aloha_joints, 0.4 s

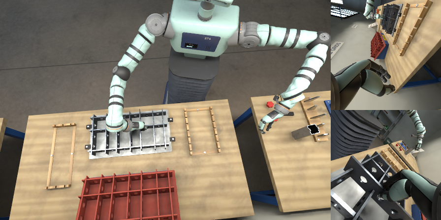R joints 56 41 -24 61 132 -123 -42, 545 -249 81, -1 0 -100, -25 97 0, 0, tips 13 33 105, 18 46 105, 3 46 105. L joints 3 100 -7 116 103 -26 -41, 479 386 177, 53 20 -82, -47 88 -10, 17, tips 12 -24 105, 18 -54 106, 3 -54 105. Torso joints 251. Base. Camera 791 -71 1069, -36 -5 -93, -16 99 0
[0.053, 1.745, -0.128, 2.025, 1.796, -0.452, -0.713, 0.21, 0.012, -0.024, 0.105, 0.018, -0.054, 0.106, 0.003, -0.054, 0.105, 0.979, 0.717, -0.421, 1.071, 2.297, -2.140, -0.739, 0.00, 0.013, 0.033, 0.105, 0.018, 0.046, 0.105, 0.003, 0.046, 0.105, 0.251, 0.000, 0.000, 0.000]

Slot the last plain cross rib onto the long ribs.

[0.048, 1.746, -0.124, 2.025, 1.798, -0.449, -0.716, 0.22, 0.013, -0.024, 0.105, 0.018, -0.055, 0.106, 0.003, -0.054, 0.105, 0.956, 0.688, -0.413, 1.038, 2.244, -2.110, -0.798, 0.00, 0.015, 0.044, 0.102, 0.017, 0.039, 0.103, 0.003, 0.042, 0.103, 0.251, 0.000, 0.000, 0.000]
